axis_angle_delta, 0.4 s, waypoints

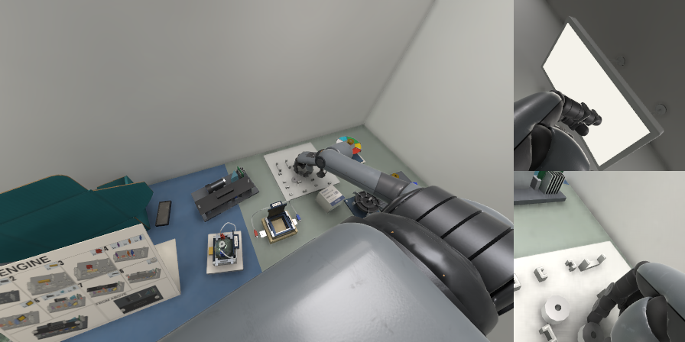R 447 -462 877, 0 -1 -100, 96 28 -1, 11, tips 17 27 124, 25 64 126, 6 44 75, -13 40 67. L 368 298 1714, 26 -60 76, -39 -78 -48, 96, tips 17 13 122, 29 -106 123, 6 -107 125, -18 -107 121. Base. Head -30 54. Camera 113 -37 1576, 51 -29 -81, -50 -87 0

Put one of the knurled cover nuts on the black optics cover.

right position: 0.0 0.0 0.0; rotation: 0.57 -0.32 -0.76 0.7; gripper: 0.0; thumb: 0.1 1.2 -0.3; index: -0.1 -1.2 -0.4; middle: 0.0 0.0 -0.4; ring: 0.0 0.0 -0.4
left position: 0.0 0.0 0.0; rotation: 0.31 0.93 -0.19 0.5
base: 0.0 0.0 0.0
